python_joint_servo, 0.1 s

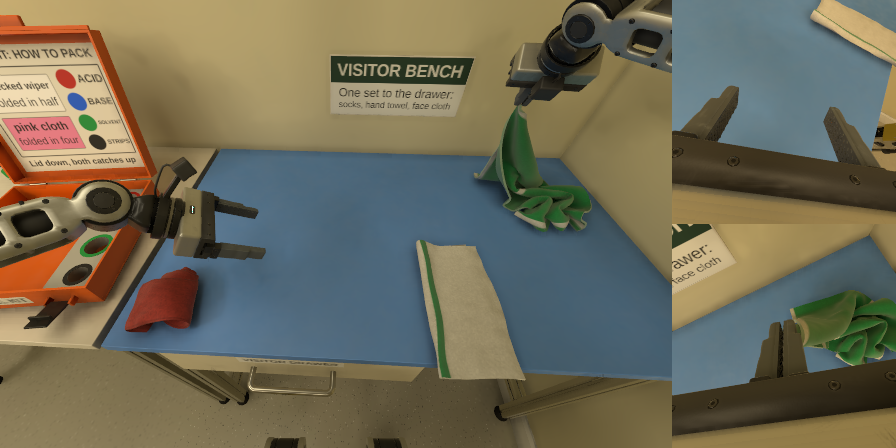R joints 101 48 -98 75 66 -65 49, 653 -369 1069, 61 -22 -76, -30 -95 4, 2. L joints 53 67 -72 110 116 -35 -57, 433 150 922, 26 -79 -56, -95 -31 0, 90. Torso joints 421. Base. Head 0 48. Camera 119 0 1292, 67 0 -74, 0 -100 0
right.servo_j([1.765, 0.846, -1.709, 1.311, 1.147, -1.137, 0.864])
right.gripper.move(0.002)
left.servo_j([0.926, 1.178, -1.265, 1.923, 2.030, -0.616, -0.990])
left.gripper.move(0.090)
torso.move(0.421)
base.move(0.000, 0.000, 0.000)
head.move(0.000, 0.837)

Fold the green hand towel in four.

right.servo_j([1.850, 0.817, -1.664, 1.305, 1.222, -1.242, 0.775])
right.gripper.move(0.005)
left.servo_j([0.925, 1.178, -1.265, 1.922, 2.030, -0.614, -0.991])
